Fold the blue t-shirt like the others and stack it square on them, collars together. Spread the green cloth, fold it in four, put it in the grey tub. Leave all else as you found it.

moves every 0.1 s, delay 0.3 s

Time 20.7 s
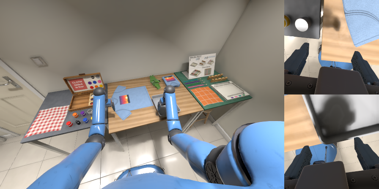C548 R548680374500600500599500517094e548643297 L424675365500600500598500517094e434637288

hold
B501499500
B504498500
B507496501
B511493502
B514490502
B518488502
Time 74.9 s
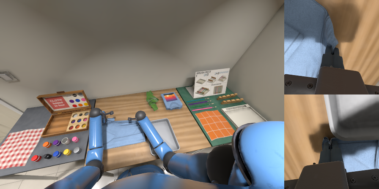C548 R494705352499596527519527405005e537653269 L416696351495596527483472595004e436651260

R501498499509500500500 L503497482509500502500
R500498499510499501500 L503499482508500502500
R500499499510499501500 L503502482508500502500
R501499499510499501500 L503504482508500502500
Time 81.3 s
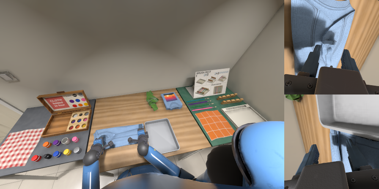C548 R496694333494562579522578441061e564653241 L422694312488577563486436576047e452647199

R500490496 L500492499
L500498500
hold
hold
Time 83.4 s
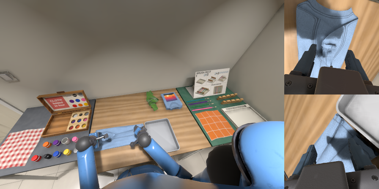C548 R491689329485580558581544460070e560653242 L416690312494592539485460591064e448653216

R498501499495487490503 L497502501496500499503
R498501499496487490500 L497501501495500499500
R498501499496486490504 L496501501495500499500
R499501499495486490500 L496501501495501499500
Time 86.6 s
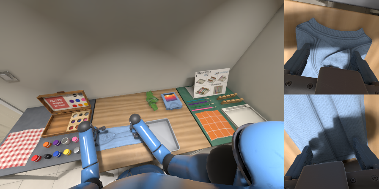C548 R485703328500600500498500600090e536653267 L407703315500600500485500599090e438654242

R501507499500495500500 L500506499
R500505500500497500500 L500504500
R500502500500498500500 L500502500
R500501500 L500501500
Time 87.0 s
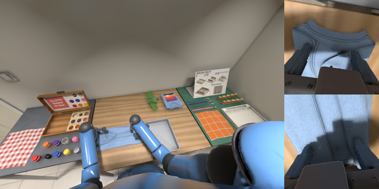C548 R485706328500600499488501599090e536653267 L407706315500600500485500599090e438655242

hold
hold
hold
hold
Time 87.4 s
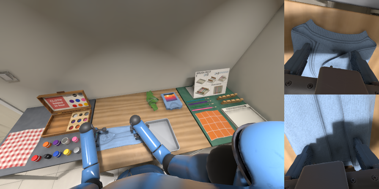C548 R485707328500600500485500599090e536653267 L407707315500600500485500599090e438655242

L500500500
R500501500 L500502500
L500503500
R500501500 L500502500
R500501500 L500502500
R500501500 L500502500
R500501500
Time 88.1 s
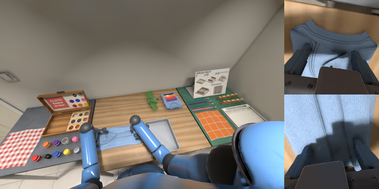C548 R485707328500600500485500599090e536653267 L407708315500600500485500599090e438655242

R500501500 L500501500
R499502498500501500500 L499502501500501500500
R498501496500502500500 L497502503500503500500
R497501494500504500500 L495501504500504500500
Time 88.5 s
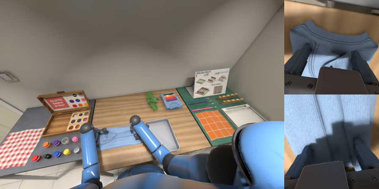C548 R485708328500600500485500599090e536653267 L407708315500600500485500599090e438655242

R496502493500505500500 L495502505500504500500
R496501492500505500500 L495502505500504500500
R496501492500505500500 L494502506500505500500
R496502491499505500500 L494502507500506500500
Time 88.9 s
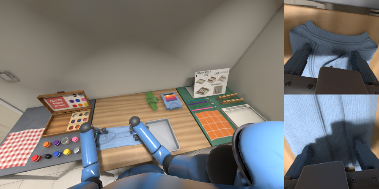C547 R484708326500600500489500599090e536653266 L405709317500600500489500599090e437654243

R496502490499506500500 L495502507500506500500
R496501490499506500500 L495502508500506500500
R496501489499507500500 L495502509500507500500
R496502488499507500500 L496502509500508500500
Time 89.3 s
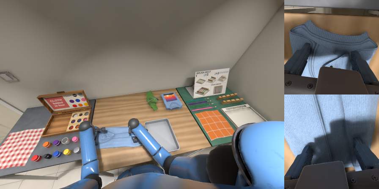C547 R483708323500600500497500600090e537654265 L403709319500600500497500600090e436654246

R496502488500507500500 L496502509500508500500
R496501487500508500500 L497502510500508500500
R496502487499508500500 L498502510500508500500
R496502487499508500500 L499502511500508500500
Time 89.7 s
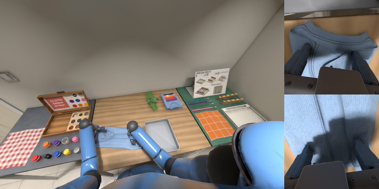C547 R481708318500600501508500600090e538654263 L402709323500600500508500600090e434653250

R496502486499509500500 L500502511500509500500
R497502486499509500500 L502502511500509500500
R497502486499509500500 L503502512500509500500
R497502486499510500500 L504502512500510500500
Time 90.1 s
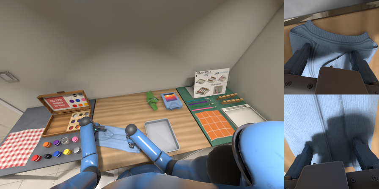C547 R479708312500600501520499598090e539654260 L401709327500600500520500598090e433652254

R498502486499510500500 L506502511500510500500
R498502486499509500500 L507502512500509500500
R498502486499509500500 L508502512500510500500
R498502486499510500500 L510502512500510500500
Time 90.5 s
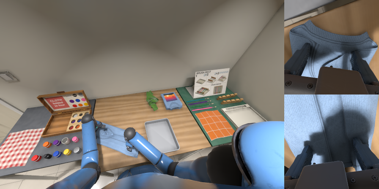C547 R478708306500600501534499594090e541655258 L403709332500600500534500594090e432651258

R499502486499510500500 L511502512500510500500
R499502486499510500500 L512502512500510500500
R499502486499510500500 L514502511500510500500
R500502487499510500500 L516502511500511500500
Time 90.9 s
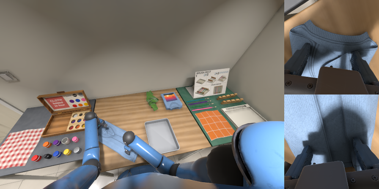C547 R477708301500600501547499588090e543655256 L406709337500600500547500588090e432650261

R501502488499510500500 L516503511500511500500
R501502488499511500500 L517502510500510500500
R501502488499511500500 L519502510500510500500
R501502489499510500500 L520503510500510500500
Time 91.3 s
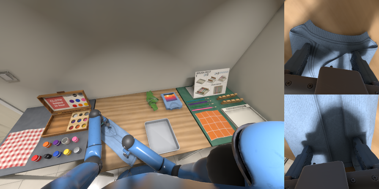C547 R476708295500600501560499580090e545655255 L412709342500600500560500580090e433649265

R501502489499510500500 L521503510499510500500
R502502490499510500500 L521502509499510500500
R502502491499509500500 L522502508500510499500
R502502491499509500500 L523503508500510499500
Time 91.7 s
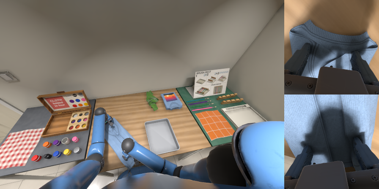C547 R476708290500600501572499570090e547655254 L420709347499600500572500570090e435649268

R503502491499510500500 L523502508500509500500
R503502492499510500500 L524502507500509500500
R503502493499509500500 L525502507500509500500
R503502493499509500500 L524502506500509500500
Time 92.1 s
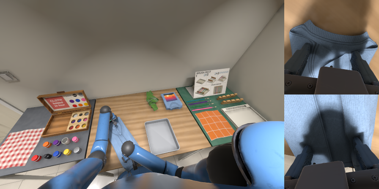C547 R477708286500600501581499559090e549655253 L430709350500600500581500558090e437647271

R504502494499509501500 L524503506500509500500
R504502494499508501500 L524502506500509500500
R504502495499508500500 L524502505499508500500
R504502495499508500500 L523503504499507500500
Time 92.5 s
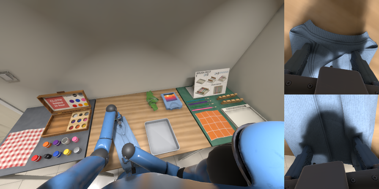C548 R478708283500600501588500547090e551655252 L440709353499600500588500547090e441646273

R504502496500507500500 L522502504500508500500
R504502496500507500500 L522502503500508500500
R503502497499507500500 L521503503500507500500
R503502497499506500500 L520502502500506500500
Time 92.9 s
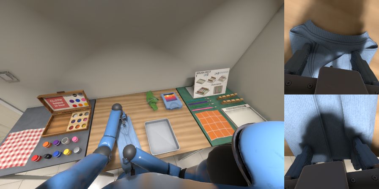C547 R480708281500600500593500536090e553655251 L450709355499600500593501536090e444645276

R504502498499506500500 L519502502500506500500
R504502498499506500500 L518503502500505500500
R504502498500505500500 L516503502500505500500
R503502498500505501500 L515502501499505500500
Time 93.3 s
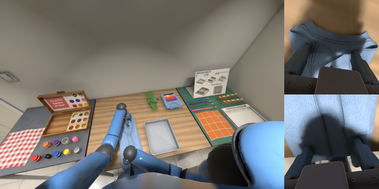C547 R481708280500600501596500527090e554655251 L459709357499600500596500527090e447644278

R503502499499504501500 L514502501499504500500
R503502500499503500500 L511503501500503500500
hold
hold
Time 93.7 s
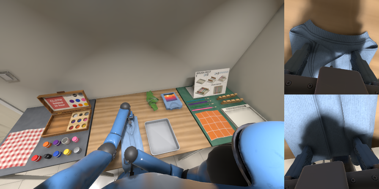C547 R482708279500600501598500520090e556654250 L465709357499600500598501519090e450643279

hold
hold
hold
hold
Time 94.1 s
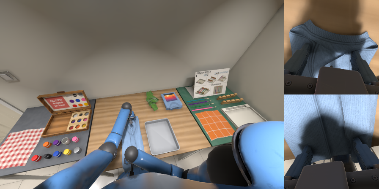C547 R482708279500600500598500518090e556654250 L467709358500600500598500518090e451642280

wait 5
R501499500500500500497 L500500499500500500497
R501496500500500500495 L500497499500500500495
R500492500 L500492500
R500487500500500501492 L500486500
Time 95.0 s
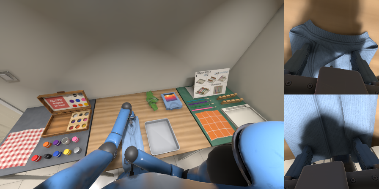C547 R482708279500600500598500518090e556654250 L467709358500600500598500518090e451642280

R501483500 L500483500
R501483500 L500483500500500500496
R501486501500498500500 L500487500500502500500
R502490502500494500500 L499491500500506500496
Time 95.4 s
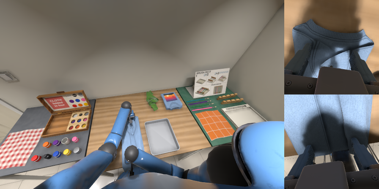C548 R483704279500600500598500518082e556654249 L467704357500600500598500518085e451643279

R504493508500489500500 L496494500500511499500
R506494514500485501495 L493496499500515499496
R508494521500483501500 L490497498500517499500
R510495528500483501492 L488498498501517499496
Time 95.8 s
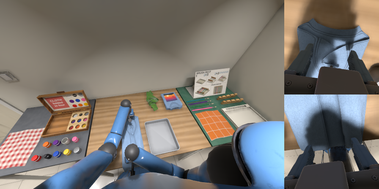C548 R484698280499600500597501524082e556654249 L467699357500600501599500511077e451643279

R511496534500483501500 L486498499501517499500
R512496537501482501500 L484498498500517499496
R511497539501482501500 L484498498500517499500
R510497541501483501495 L484499498501517500496
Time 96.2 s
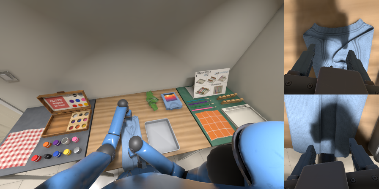C548 R487696291497600499588503548074e555655249 L462698357502600501599498485069e449644278

R509498541501483500500 L486499499501518500500
R507498540501483500497 L488499499500517499496
R503498537501483501500 L491499499500517499500
R500499533501483501500 L494500499501517499500
